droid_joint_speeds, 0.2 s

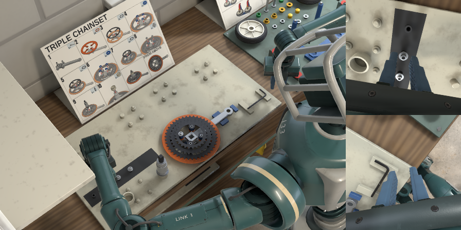R joints 107 67 -117 132 -93 77 -66, 331 -253 77, 0 -1 -100, -76 -65 0, 23. L joints 76 62 -83 86 -96 85 -75, 489 393 47, 0 1 -100, 99 -16 -1, 22. Torso joints 366. Base. Camera -178 693 1347, 43 -39 -81, -71 -70 -4

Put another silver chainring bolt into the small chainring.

[0.00, 0.00, 0.00, 0.00, 0.00, 0.00, 0.00, 0.79, -0.06, -0.01, -0.02, -0.03, -0.02, -0.07, -0.01, 0.80, 0.000, 0.000, 0.000, 0.00]
